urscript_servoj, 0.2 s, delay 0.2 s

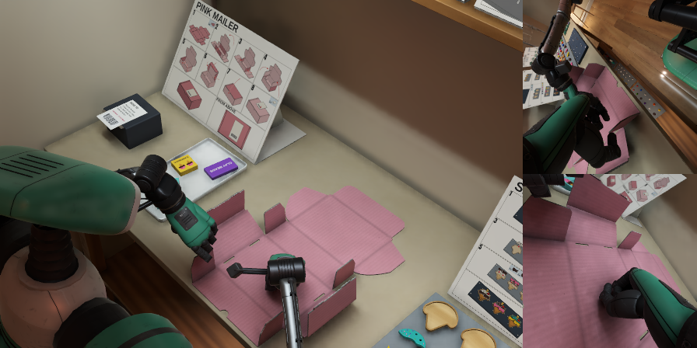R joints 50 32 -55 101 46 -62 8, 517 -23 -3, -1 0 -100, 70 71 -1, 0, tips 35 65 102, 21 42 64, 5 40 64, -10 38 59, -22 37 55. L joints 38 50 -33 132 62 -83 -39, 416 128 93, 33 21 -92, -3 98 21, 12, tips 17 -28 106, 18 -66 108, 7 -43 74, -10 -40 66, -22 -39 59. Torso joints 197. Base. Camera -158 -726 1250, 49 55 -68, 75 -67 0
servoj([0.8752, 0.5601, -0.9670, 1.7675, 0.7971, -1.0883, 0.1426]) # right
rq_move(255) # right
set_thumb([0.035, 0.065, 0.102]) # right
set_index([0.021, 0.042, 0.064]) # right
set_middle([0.005, 0.040, 0.064]) # right
set_ring([-0.010, 0.038, 0.059]) # right
set_little([-0.022, 0.037, 0.055]) # right
servoj([0.6548, 0.8658, -0.5774, 2.3077, 1.0866, -1.4454, -0.6810]) # left
rq_move(223) # left
set_thumb([0.017, -0.028, 0.106]) # left
set_index([0.018, -0.066, 0.108]) # left
set_middle([0.007, -0.043, 0.074]) # left
set_ring([-0.010, -0.040, 0.066]) # left
set_little([-0.022, -0.039, 0.059]) # left
set_torso([0.197])
set_base([0.000, 0.000, 0.0000])

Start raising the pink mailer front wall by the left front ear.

servoj([0.8536, 0.5488, -0.9795, 1.7273, 0.7799, -1.0461, 0.1259]) # right
set_thumb([0.034, 0.065, 0.102]) # right
set_little([-0.022, 0.038, 0.055]) # right
servoj([0.6402, 0.8669, -0.5858, 2.2933, 1.0733, -1.4237, -0.6957]) # left
rq_move(222) # left
set_middle([0.007, -0.043, 0.073]) # left
set_little([-0.021, -0.039, 0.059]) # left
set_base([0.000, 0.000, -0.0001])
